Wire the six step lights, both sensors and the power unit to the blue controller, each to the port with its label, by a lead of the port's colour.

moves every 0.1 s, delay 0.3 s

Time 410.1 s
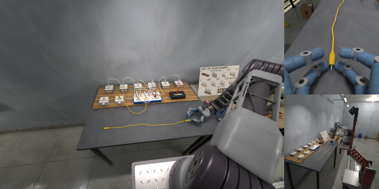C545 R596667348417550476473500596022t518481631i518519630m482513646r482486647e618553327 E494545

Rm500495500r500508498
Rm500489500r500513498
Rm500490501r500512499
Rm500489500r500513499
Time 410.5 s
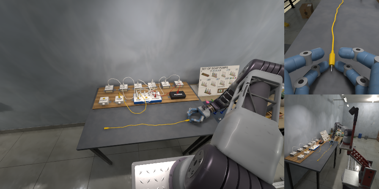C545 R596667348416550477473500596022t518481631i518519630m482513647r482487647e618553327 E494545

Rm500485496r500516496
Rm500482492r500519492
Rm500484493r500517492
Rm500490494r500509494
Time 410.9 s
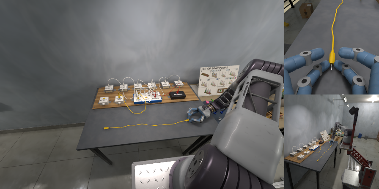C545 R596666348416550477473500596022t518481631i518519630m482512650r482489650e618553327 E494545

Rm500494495r500504496
Rm500497496r500501497
Rm500497496r500499497
Rm500496496r500500497
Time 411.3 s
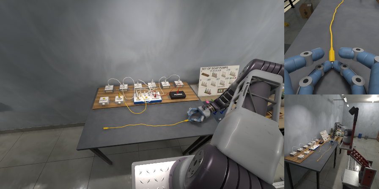C545 R596667348416550477473500596022t518481631i518519630m482508648r482493647e618553327 E494545

hold
Rm500496499r500502499
Rm500488493r500512494
Rm500484490r500518490
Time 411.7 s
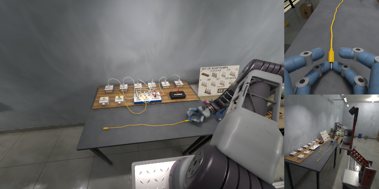C545 R596667348416550477473500596022t518481631i518519630m482507644r482490645e618553327 E494545

hold
hold
Rr500517491
hold
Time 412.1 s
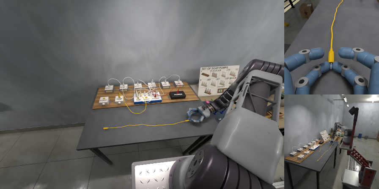C545 R596667348416550477473500596023t518481631i518519630m482508644r482490644e618553327 E494545

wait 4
R500494500
R500487500
R500479500
R500475500
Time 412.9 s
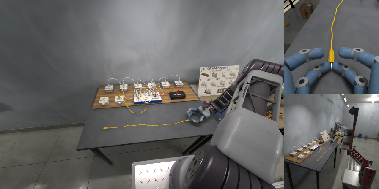C545 R596666348416550477473500596023t518481631i518519630m482508644r482490644e618552327 E494545

R500477500
R500484500
R500491500
hold
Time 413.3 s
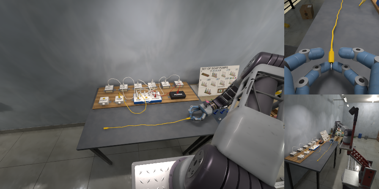C545 R596657348417550477474500596023t518481631i518519630m482508644r482490644e617544326 E494545

hold
hold
R496495506499497497500
R492489513498494493500
R487484520497491489500
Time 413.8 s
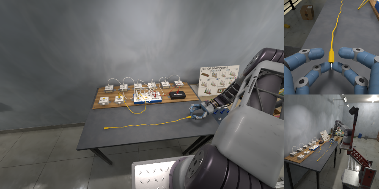C545 R596654348416550477473500596023t518481631i518519630m482508644r482490644e616542325 E494545

R484480523497490486500
R480477526498490484500
R479476526499491484500
R478476525500491484500
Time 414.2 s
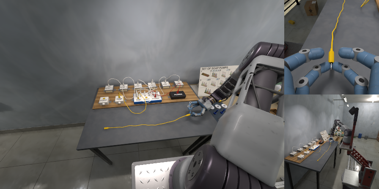C545 R592649354426559467464507593023t518481631i518519630m482508644r482490644e605534330 E494545

R477477524501492484500
R474477524502493484500
R473477524503493484500
R471476523504493484500
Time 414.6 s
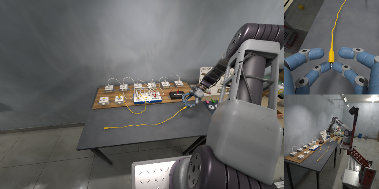C545 R583639365448574458455518587023t518481631i518519630m482508644r482490644e587522334 E494545

R470477523504494484500
R468478522505495484500
R466480521507495484500
R464481519508495484500
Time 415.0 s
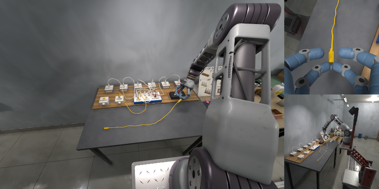C545 R571630375472586458451525584023t518481631i518519630m482508644r482490644e569512333 E494545

R463482519509496484500
R462485519510497485500
R461489517510497486500
R459494515511498486500
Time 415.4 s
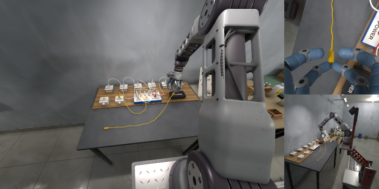C545 R557621384497594466452528583023t518481631i518519630m482508644r482490644e552504330 E494545

R457500514512498486500
R457508512513498487500
R456516510514498488500
R454520508514498490500
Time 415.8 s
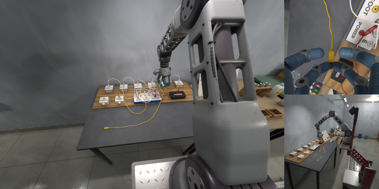C545 R540617392519597482454525586023t518481631i518519630m482508644r482490644e537502327 E494545

R453523506514498492500
R456525504513498494500
R462529504512497497500
R475534504509497499500
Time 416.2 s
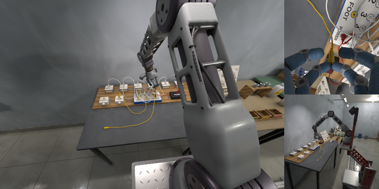C545 R521624396535594502455515588023t518481631i518519630m482508644r482491644e521506326 E494545

R487537503505498499500
R497533502
R502525501501500501500
R503513500
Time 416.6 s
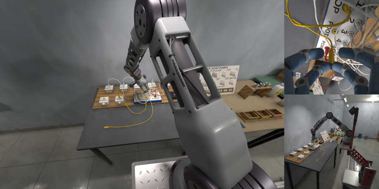C545 R507638398539590518452504588023t518481631i518519630m482508644r482491644e511514329 E494545

hold
R500500500
hold
hold
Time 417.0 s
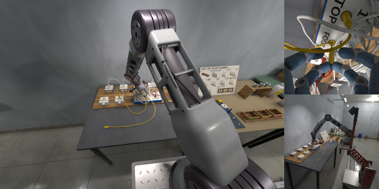C545 R507646399539590519452502588023t518481631i518519630m482508644r482490644e510518332 E494545

hold
R501499500
R501491500
R502481500499500500500
R508472499497501501500
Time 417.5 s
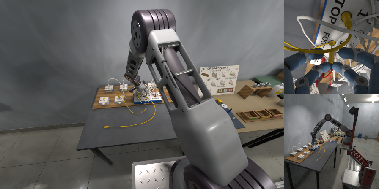C545 R507646399539590519452502588023t518481631i518519630m482508644r482490644e510518332 E494545

R515468497495502503500
R523466494492502506500
R529468491489502509500
R531470491488502512500
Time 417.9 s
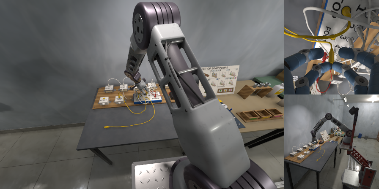C545 R510637398538591516453504588023t518481631i518519630m482508644r482490644e515511328 E494545

R528473491489502514500
R526478490490501516500
R525483489491500517500
R525491488491501517500
